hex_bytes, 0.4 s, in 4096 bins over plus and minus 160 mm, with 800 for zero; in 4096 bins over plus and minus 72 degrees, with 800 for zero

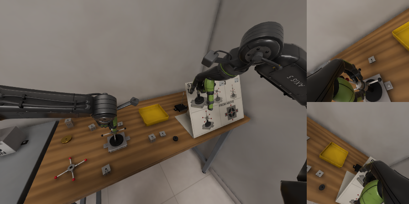R 182 219 349, 0 100 0, -27 0 96, 72, tips 15 -12 123, 15 105 124, 6 44 74, -10 41 67, -22 39 59. L -188 378 337, 0 100 0, 57 0 -82, 21, tips 15 -29 124, 24 -65 125, 6 -65 125, -10 -40 65, -22 -39 58. Base. Camera 1343, 0 56 83, 100 0 0

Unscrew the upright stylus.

8048017FF80080080040B8008008008008008008008008008008008008008008007EF805805802809CB1C8780080080080080080080080080080180480E7FD7FF80C800800800
